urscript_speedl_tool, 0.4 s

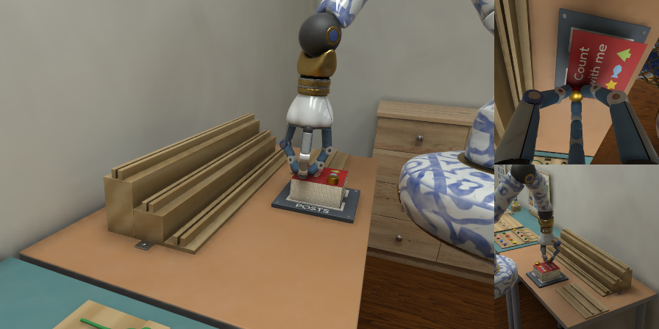R 123 224 662, -1 100 1, 75 2 -67, 17, tips 0 -17 146, 13 8 145, -15 8 146. Base. Camera 301, 1 31 95, 100 -5 0

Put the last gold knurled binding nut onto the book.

speedl(in_tool([0.001, 0.003, 0.000, -0.01, 0.00, 1.05]), a=5)
rq_move(250)
set_thumb([0.000, 0.000, 0.000])
set_index([0.000, 0.000, 0.000])
set_middle([0.000, 0.000, 0.000])
set_base([0.000, 0.000, 0.000])
